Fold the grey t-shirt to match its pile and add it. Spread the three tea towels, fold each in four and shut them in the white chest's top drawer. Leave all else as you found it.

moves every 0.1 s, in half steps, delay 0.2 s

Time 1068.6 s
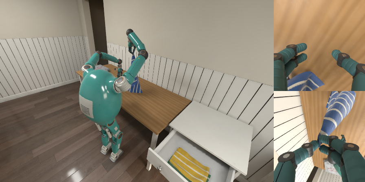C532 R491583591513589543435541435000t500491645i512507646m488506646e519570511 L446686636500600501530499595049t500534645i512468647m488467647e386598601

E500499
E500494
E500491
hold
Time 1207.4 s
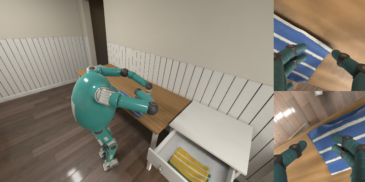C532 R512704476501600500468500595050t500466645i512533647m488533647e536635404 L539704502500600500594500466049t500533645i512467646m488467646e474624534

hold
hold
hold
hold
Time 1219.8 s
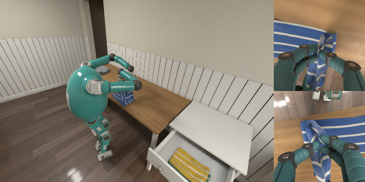C532 R462679532500600500438500578000t500493643i512508646m488507645e506625470 L487678555500600500576500435000t500507644i512490646m488491646e429602598

B496519500
B497514500
B498510500
hold
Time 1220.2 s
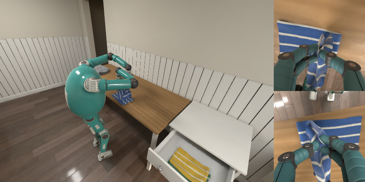C532 R456679539500600500438500578000t500493643i512508646m488507645e499625477 L481678562500600500576500435000t500507644i512490646m488491646e423602605

hold
hold
hold
hold
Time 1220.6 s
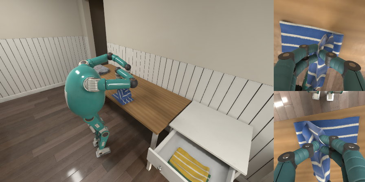C532 R456679539500600500438500578000t500493643i512508646m488507645e499625478 L480678562500600500576500435000t500507644i512490646m488491646e422602606

hold
hold
E505501
E524503
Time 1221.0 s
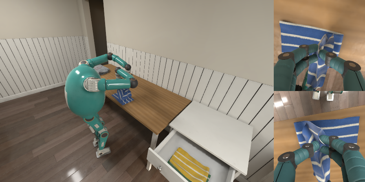C532 R456679539500600500438500578000t500493643i512508646m488507645e499625478 L480678562500600500576500435000t500507644i512490646m488491646e422602606

E555508
E587512
E608515
E611515
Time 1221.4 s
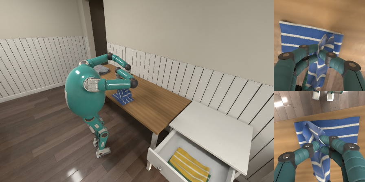C532 R456679539500600500438500578000t500493643i512508646m488507645e499625478 L480678562500600500576500435000t500507644i512490646m488491646e422602606

E594512
E561508
hold
hold
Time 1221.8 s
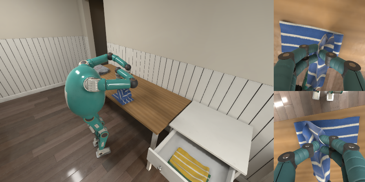C532 R456679539500600500438500578000t500493643i512508646m488507645e499625478 L480678562500600500576500435000t500507644i512490646m488491646e422602606

hold
hold
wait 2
R495504506499498499500 L495502506499504499500
R489508515497494497500 L489508515498506496500
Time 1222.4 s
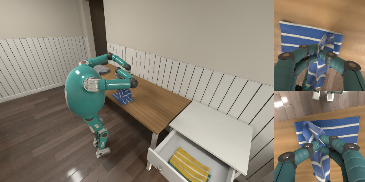C532 R456679539500600500438500578000t500493643i512508646m488507645e499625478 L480678562500600500576500435000t500507644i512490646m488491646e422602606

R484514523497492494500 L484516523497510494500
R480520525497490494500 L480522525497512494500
R478526526494490495500 L478526526496514493500
R477528528494490495500 L478530529496514493500
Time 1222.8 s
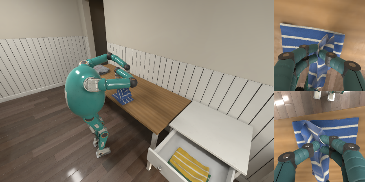C532 R453681543503600498434503575000t500493643i512508646m488507645e496626485 L478681566503600498572497431000t500507644i512490646m488491645e418604611

R477532528494488495500 L477532531496514493500
R477532528494488495500 L478534529496514493500
R478532526493488493500 L478534526494514492500
R478534526490488493500 L478534526493514490500
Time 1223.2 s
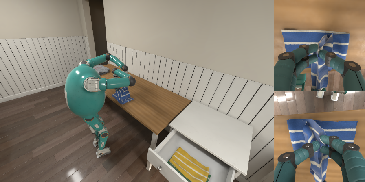C532 R448688549507600494429510569000t500493643i512508646m488507645e491629495 L473687571507600494564491424000t500507644i512490646m488491645e410608619

R480536525488488492500 L478536526492512488500
R478538523488488492500 L480538525492512488500
R480538522490488490500 L481538523491512489500
R482540522490488490500 L484540523491510489500
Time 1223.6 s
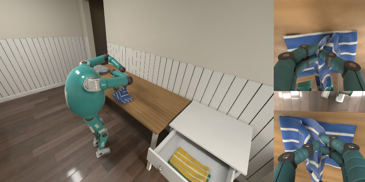C532 R444694553513598488424518563000t500493643i512508646m488507645e486631503 L469694576513598488556483419000t500507644i512490646m488491645e404612624

R484540520485490489500 L485542522490510485500
R484540518484492488500 L484542520489508482500
R486538515484492488500 L486538517489506482500
R488534513485494489500 L489534515490506485500e465522514
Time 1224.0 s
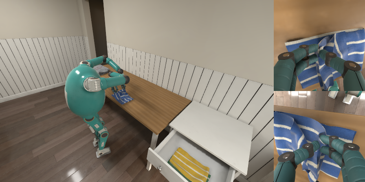C532 R440704558523595478421531553000t500493643i512508646m488507645e474635515 L465704581522595479546470416000t500508644i512490646m488491645e392620631

R492528509490496490500 L493528510491506489500
R495520506493496493500 L495520509494504492500
R497510503 L499510504
hold
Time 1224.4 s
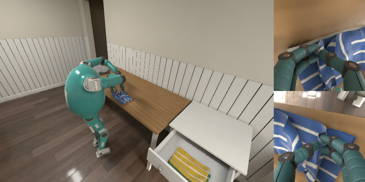C532 R438711560531590470422542546000t500493643i512508646m488507645e465638521 L463711584531591471539460417000t500508644i512490646m488492645e386624634

R500500500 L500500500
hold
hold
hold
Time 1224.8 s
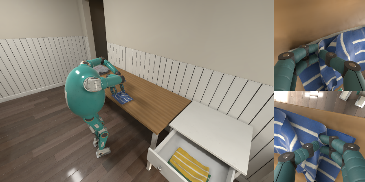C532 R438711561532590470422543545000t500493643i512508646m488507645e464638522 L463711584532590470538459417000t500508644i512490646m488492645e386625634

L501498499
R499498499
L500498497499500499500
hold
hold
